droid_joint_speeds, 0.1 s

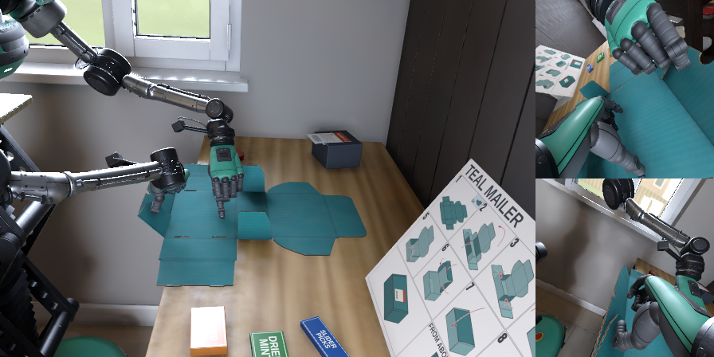R joints 36 31 -63 86 100 -55 -61, 358 29 891, -22 29 -93, 3 96 29, 27, tips 16 18 106, 16 76 107, 6 43 74, -10 40 66, -22 39 60. L joints 34 24 -42 70 71 -63 -62, 492 89 854, 1 -1 -100, -20 98 -1, 70, tips 15 12 123, 15 -102 125, 6 -44 74, -10 -40 66, -21 -39 60. Torso joints 393. Base. Camera 563 -953 1419, 4 90 -43, 100 -2 5

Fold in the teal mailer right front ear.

[-0.09, 0.21, 0.13, 0.27, -0.03, 0.23, 0.12, 0.72, 0.000, 0.000, 0.000, 0.000, 0.000, 0.000, 0.000, 0.000, 0.000, 0.000, 0.000, 0.000, 0.000, 0.000, 0.000, 0.00, 0.00, 0.00, 0.01, 0.00, 0.00, 0.01, 0.42, 0.000, 0.000, 0.000, 0.000, 0.000, 0.000, 0.000, 0.000, 0.000, 0.000, 0.000, 0.000, 0.000, 0.000, 0.000, 0.000, 0.000, 0.000, 0.00]
